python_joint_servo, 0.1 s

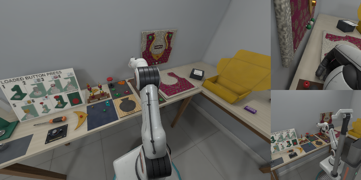R joints 18 35 77 -65 60 102, 749 -365 34, 39 -12 -91, -23 -97 3, 14, tips 24 42 155, 24 92 157, 9 62 106, -14 57 94, -30 55 85. Torso joints 340. Base. Camera 17 117 595, 67 -34 -66, -45 -89 0
arm.servo_j([0.322, 0.613, 1.341, -1.135, 1.054, 1.788])
arm.gripper.move(0.014)
arm.move_thumb(0.024, 0.042, 0.155)
arm.move_index(0.024, 0.092, 0.157)
arm.move_middle(0.009, 0.062, 0.106)
arm.move_ring(-0.014, 0.057, 0.094)
arm.move_little(-0.030, 0.055, 0.085)
torso.move(0.340)
base.move(0.000, 0.000, 0.000)

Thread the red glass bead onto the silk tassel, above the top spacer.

arm.servo_j([0.320, 0.615, 1.342, -1.141, 1.054, 1.794])
arm.move_index(0.024, 0.092, 0.156)
arm.move_middle(0.009, 0.062, 0.105)
